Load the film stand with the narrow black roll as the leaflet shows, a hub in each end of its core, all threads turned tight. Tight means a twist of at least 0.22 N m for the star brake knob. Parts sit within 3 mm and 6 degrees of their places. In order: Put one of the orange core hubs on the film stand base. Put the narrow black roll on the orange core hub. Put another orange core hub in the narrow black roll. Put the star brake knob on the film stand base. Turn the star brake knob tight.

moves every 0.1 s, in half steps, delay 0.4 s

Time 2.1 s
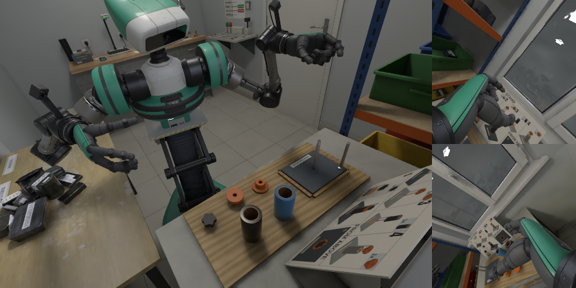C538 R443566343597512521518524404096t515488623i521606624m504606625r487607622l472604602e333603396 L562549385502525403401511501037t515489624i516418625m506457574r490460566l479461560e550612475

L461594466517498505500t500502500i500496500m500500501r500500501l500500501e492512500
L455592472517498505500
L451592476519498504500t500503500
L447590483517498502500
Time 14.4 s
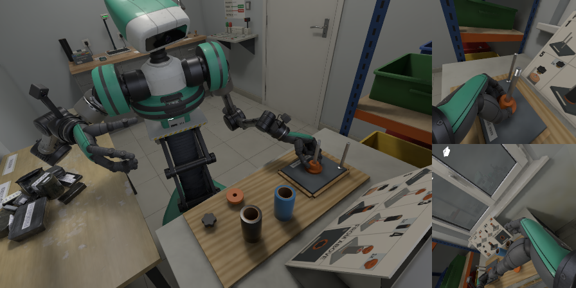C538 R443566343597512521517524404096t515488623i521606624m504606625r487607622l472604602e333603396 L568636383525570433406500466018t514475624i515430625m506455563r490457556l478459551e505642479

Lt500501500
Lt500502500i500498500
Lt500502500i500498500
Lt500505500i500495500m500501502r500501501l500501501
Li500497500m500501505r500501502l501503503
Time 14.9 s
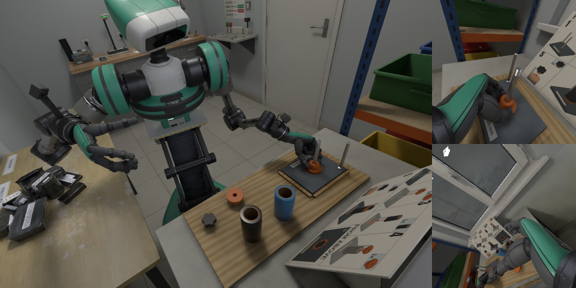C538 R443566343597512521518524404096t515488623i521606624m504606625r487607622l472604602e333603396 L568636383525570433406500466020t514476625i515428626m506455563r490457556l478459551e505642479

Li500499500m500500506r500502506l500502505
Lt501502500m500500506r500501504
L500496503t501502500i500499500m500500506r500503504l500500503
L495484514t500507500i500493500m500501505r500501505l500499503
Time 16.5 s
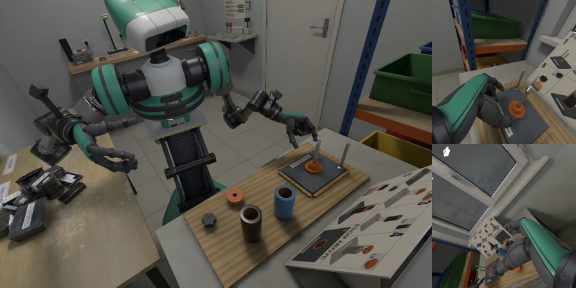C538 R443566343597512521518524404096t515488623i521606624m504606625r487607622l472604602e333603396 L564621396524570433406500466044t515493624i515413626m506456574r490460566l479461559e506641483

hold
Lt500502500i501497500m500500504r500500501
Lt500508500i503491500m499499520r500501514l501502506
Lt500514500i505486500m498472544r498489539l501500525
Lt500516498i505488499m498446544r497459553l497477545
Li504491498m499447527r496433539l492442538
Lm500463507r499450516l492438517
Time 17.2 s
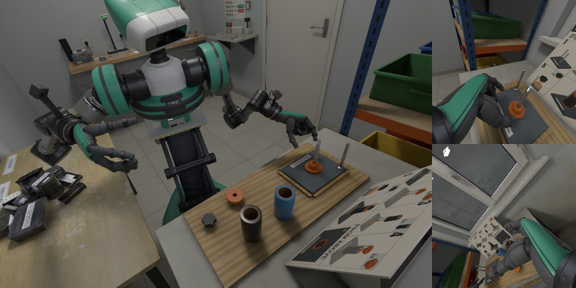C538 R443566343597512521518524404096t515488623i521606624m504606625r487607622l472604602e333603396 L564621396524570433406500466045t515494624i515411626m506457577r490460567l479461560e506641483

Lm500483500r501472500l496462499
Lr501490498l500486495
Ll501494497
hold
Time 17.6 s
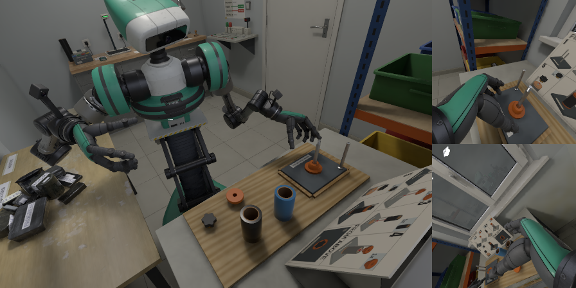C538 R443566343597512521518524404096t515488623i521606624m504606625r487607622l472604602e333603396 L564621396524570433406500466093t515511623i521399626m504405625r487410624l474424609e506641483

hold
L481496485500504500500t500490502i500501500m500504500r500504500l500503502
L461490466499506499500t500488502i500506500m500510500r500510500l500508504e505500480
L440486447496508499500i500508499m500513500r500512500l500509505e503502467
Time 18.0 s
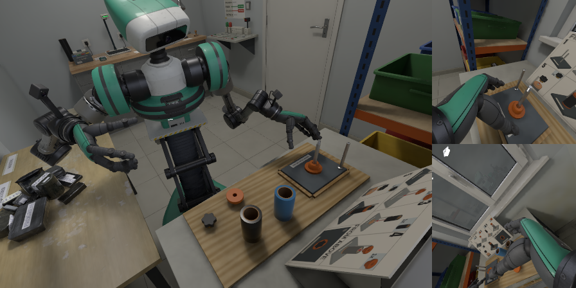C538 R443566343597512521518524404096t515488623i521606624m504606625r487607622l472604602e333603396 L564621396524570433406500466096t515512623i521399626m504394625r488393621l472398603e506641483

L429484436496510499500t500494500i500506499m500511500r500511500l500504502e499502455
L421482432494510500500t500496500i500501499m500505500r500505500l500502501e493502446
L420480430494512500500t500498500i500501500m500501500r500503500e504498446
L420482430494512500500t500493500i500504500m500502500e517494447
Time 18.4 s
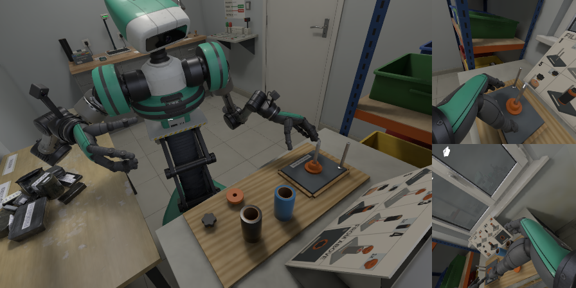C538 R443566343597512521517524404096t515488623i521606624m504606625r487607622l472604602e333603396 L559620391523569432405500468085t515502624i521404627m504401625r488400621l473403606e506641479

L421484432496512499500t500499500i500502500m500501500e512492446
L420486430494512497500e512490446
L419488429493514499500t500503500i500499500e512488446
L420496430494512500500e498490446
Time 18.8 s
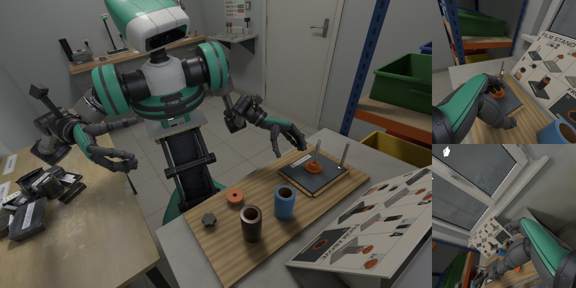C538 R443566343597512521517524404096t515488623i521606624m504606625r487607622l472604602e333603396 L542616377518567428403500475074t515498624i521408625m504408625r488408621l472406608e507641468

L420500430494512500500e477492448
L420508430494512500500e469494454
L423516433494510500500e473492461
L439528440496508499500e496488469
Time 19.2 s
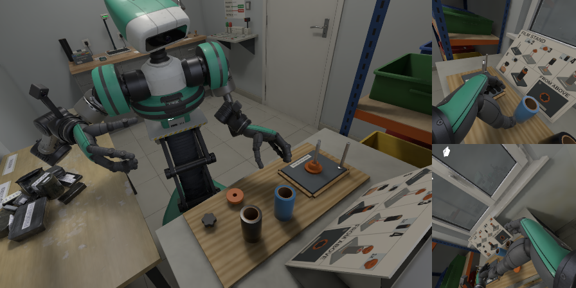C538 R443566343597512521517524404096t515488623i521606624m504606625r487607622l472604602e333603396 L526614362513564424401500483072t515497624i521410625m504409625r488409621l473407608e509639456

L457536449497508500500e511488477
L480540462e522490485
L492534473e525490491
L500522486e518492495
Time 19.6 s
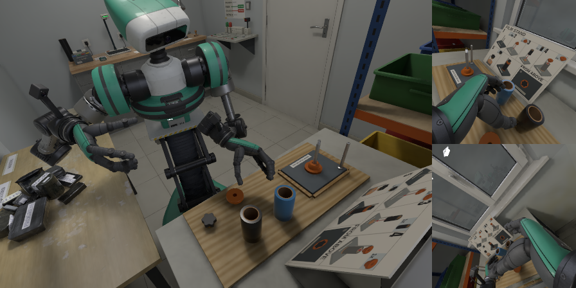C538 R443566343597512521517524404096t515488623i521606624m504606625r487607622l472604602e333603396 L509616347508561421400500490073t515497624i521410625m504409625r488409621l473407608e504637448

L501512493
hold
hold
hold
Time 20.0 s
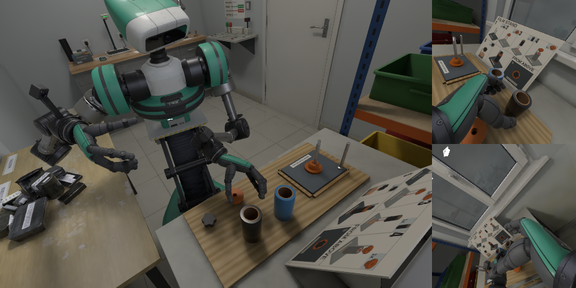C538 R443566343597512521517524404096t515488623i521606624m504606625r487607622l472604602e333603396 L505623340506560420400500493073t515497624i521410625m504409625r488409621l473407608e508635445

L501504487e511492488
L502508472e519484477
L503512462499500499500e515482473
L503514462e512482476
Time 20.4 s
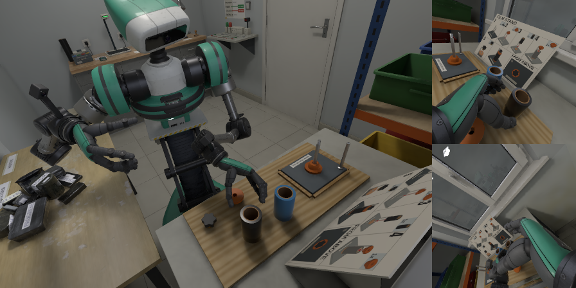C538 R443566343597512521517524404096t515488623i521606624m504606625r487607622l472604602e333603396 L505624339506560420400500493073t515497624i521410625m504409625r488409621l473407608e508635445

L503512467e512482476
L503508476e511484480
L502506486e505492489
L501502493
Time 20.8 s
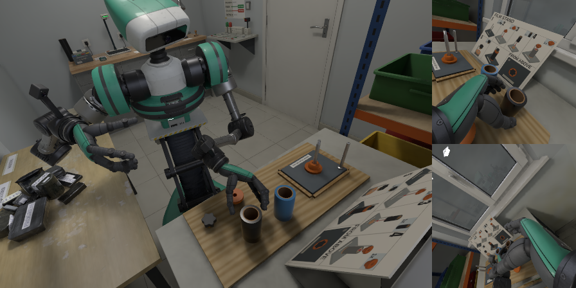C538 R443566343597512521517524404096t515488623i521606624m504606625r487607622l472604602e333603396 L506627332506560420400500493073t515497624i521410625m504409625r488409621l473407608e511631440

L500500497
hold
hold
Lt500498500i500502500m500503500r500503500l500502501
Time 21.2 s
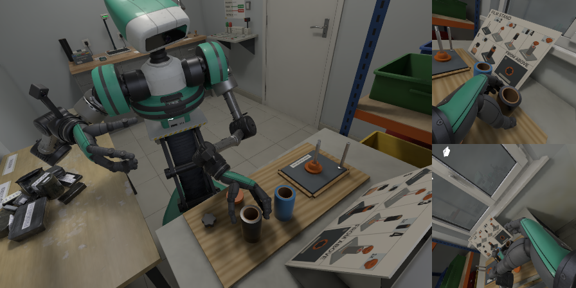C538 R443566343597512521517524404096t515488623i521606624m504606625r487607622l472604602e333603396 L506628328506560420400501493073t515497624i521410625m504409625r488409621l473407608e512629437

Lt500495500i500505500m500505500r500505500l500504501
Lm500505500r500505500l500504501
Lt500496500i500505500m500505500r500505500l500505501
Lt500496500i500505500m500505500r500505500l500506500
Lt500496500i500505500m500505500r500505500
Lt500496500i500505500m500505500r500505500l500504500
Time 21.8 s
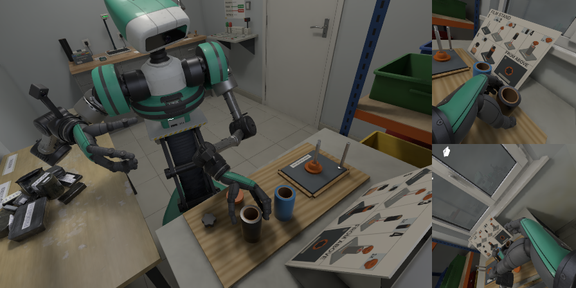C538 R443566343597512521517524404096t515488623i521606624m504606625r487607622l472604602e333603396 L506628328506560420400500493066t515494624i521413625m504413625r488412621l473410609e512629437

Lt500496500i500505500m500505500r500505500l500505500
Lt500496500i500505500m500505500r500505500l500505500
Lt500498500i500501500m499500500r500505500l500505500
Lt501490499i500503499m500501499
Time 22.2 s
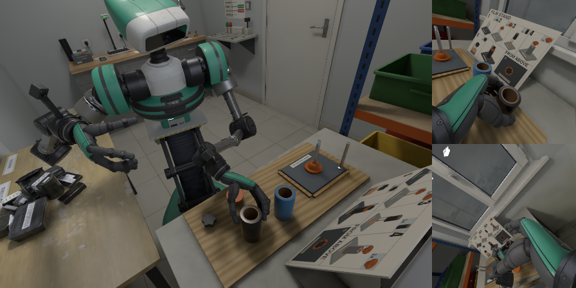C538 R443566343597512521518524404096t515488623i521606624m504606625r487607622l472604602e333603396 L506628328506560420400500493056t515490624i521418625m504418625r488418621l473417609e512629437

Lt501483498i500507499m500502499
Lt501482498i500509499m500504499
Lt501482498i500511499m500507499r500501500l500501500
Lr500502500l500502500
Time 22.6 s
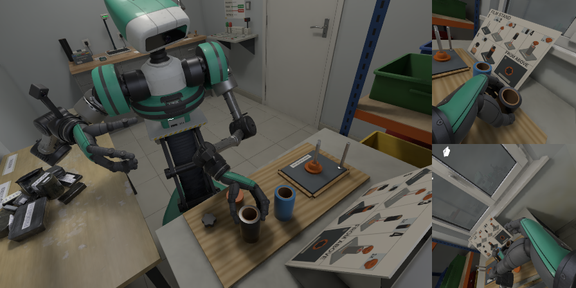C538 R443566343597512521517524404096t515488623i521606624m504606625r487607622l472604602e333603396 L506628328506560420400500493053t515489625i521421626m504421625r488424621l473423609e512629437

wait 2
L500474500
L501444501
L506412505e508480474
L515400514e515474473
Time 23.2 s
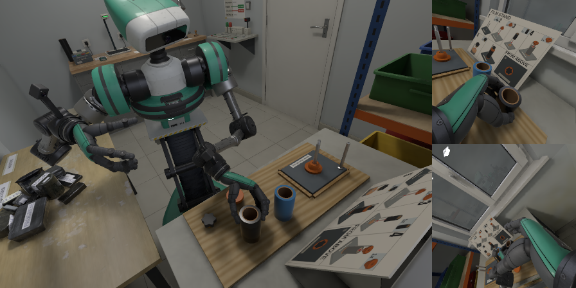C538 R443566343597512521518524404096t515488623i521606624m504606625r487607622l472604602e333603396 L506628328506560420400500493050t515487624i521421625m504421625r488426622l472425609e512629437

L532400527500496500500e521476481
L547412541500492500500e527482492
L561428552500492500500e534488507
L570440560500492500500e540492519
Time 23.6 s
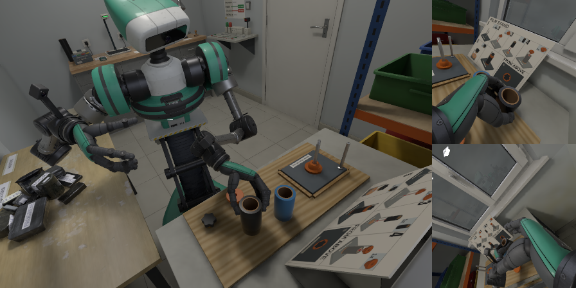C538 R443566343597512521518524404096t515488623i521606624m504606625r487607622l472604602e333603396 L507613330506560420400500493050t515487624i521421625m504421625r488426622l472425609e514626433

L576448566500490500500e542494526
L574456567500490500500e541496530
L577460567500490500500e541496533
L579466568500490500500e541498538
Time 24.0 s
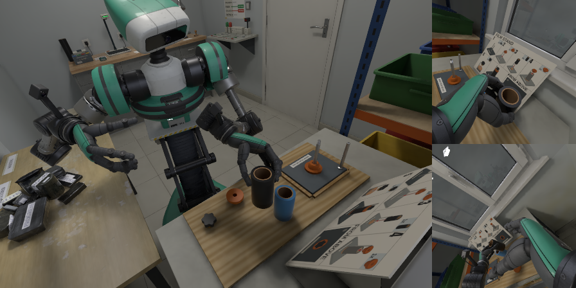C538 R443566343597512521518524404096t515488623i521606624m504606625r487607622l472604602e333603396 L517599338509560420401500489050t515487624i521421625m504421625r488426622l472425609e518623432

L580472570500490500500e538498544
L581478571500488500500e536500550
L583484572500488500500e533502556
L583492572501488499500e529504560
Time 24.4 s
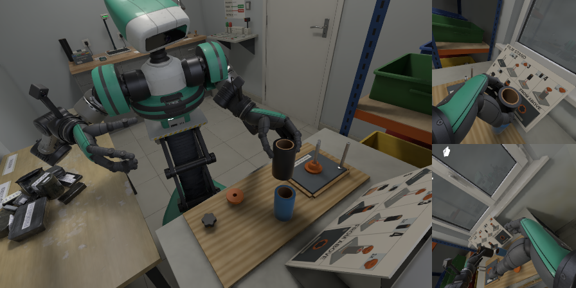C538 R443566343597512521518524404096t515488623i521606624m504606625r487607622l472604602e333603396 L533590352514560421402500482050t515487624i521421625m504421625r488426622l472425609e527622439

L581496571501488499500e525506564
L577498570500488500500e518506563
L567502560500490500500e510508556
L552512546500492500500e503510549
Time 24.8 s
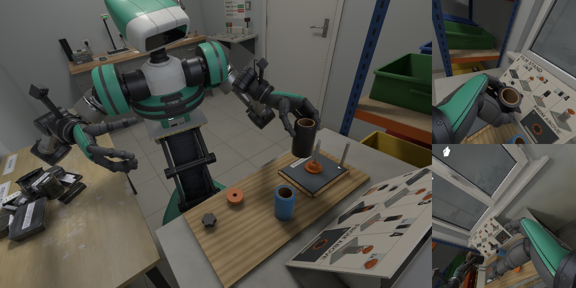C538 R443566343597512521518524404096t515488623i521606624m504606625r487607622l472604602e333603396 L550586367520560422403500475050t515487624i521421625m504421625r488426622l472425609e534622449

L531532529e493516548
L515552514
L504566504
L500572503
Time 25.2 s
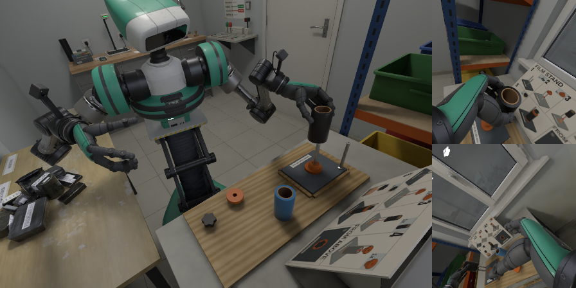C538 R443566343597512521518524404096t515488623i521606624m504606625r487607622l472604602e333603396 L567587381526560424405500467050t515487624i521421625m504421625r488426622l472425609e538624464

L499576501e472520550
L499574501e476514549
L499564501
L499548501
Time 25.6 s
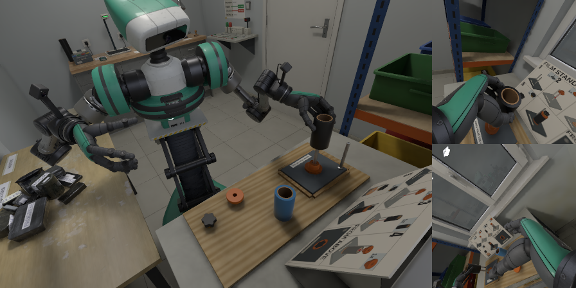C538 R443566343597512521518524404096t515488623i521606624m504606625r487607622l472604602e333603396 L569600383527560424406500467050t515487624i521421625m504421625r488426622l472425609e533629474

L500530500
L500514500
hold
hold
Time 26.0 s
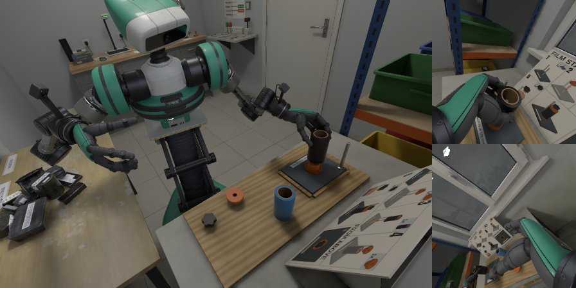C538 R443566343597512521518524404096t515488623i521606624m504606625r487607622l472604602e333603396 L569613383527560424406500466050t515487624i521421625m504421625r488426622l472425609e528632483

hold
L499500501
L499504501t500482497i499511498m501506499r500502500
L499506501
L500508503
L500508503
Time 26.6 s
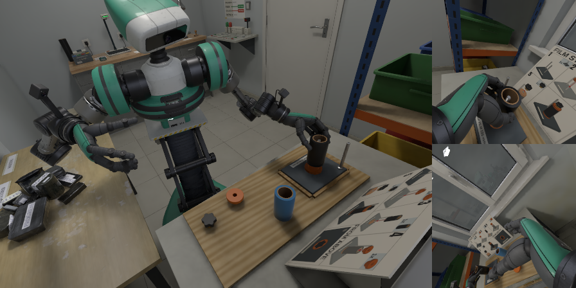C538 R443566343597512521517524404096t515488623i521606624m504606625r487607622l472604602e333603396 L569615383527560424406500466050t515487625i521421625m504421625r488426622l472425609e527632484

L499506501
L500504500
L500506500
L500508500
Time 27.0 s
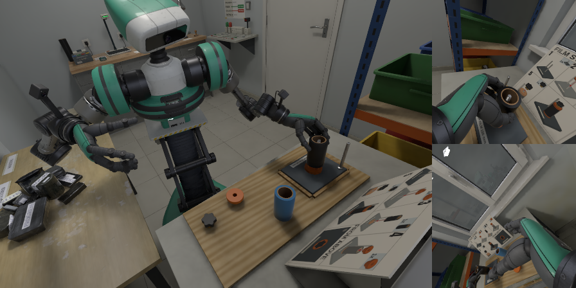C538 R443566343597512521517524404096t515488623i521606624m504606625r487607622l472604602e333603396 L569616383527560424406500466050t514487624i521421625m504421625r488427622l472425609e527633484

L499508501
L499510501
L500510500e502498507
L500510500
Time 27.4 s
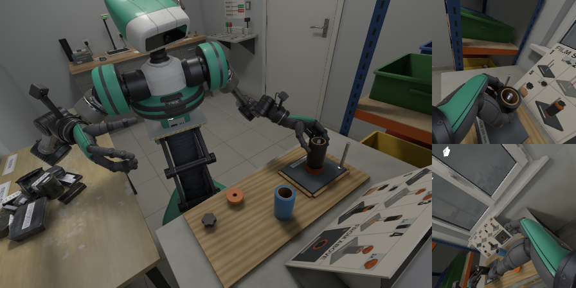C538 R443566343597512521518524404096t515488623i521606624m504606625r487607622l472604602e333603396 L569618383527560424406500466050t514487624i521421625m504421625r488427622l472425609e526633485

L500510500
L499508501
L499506501t502482497i499510499r500502499
L500506500
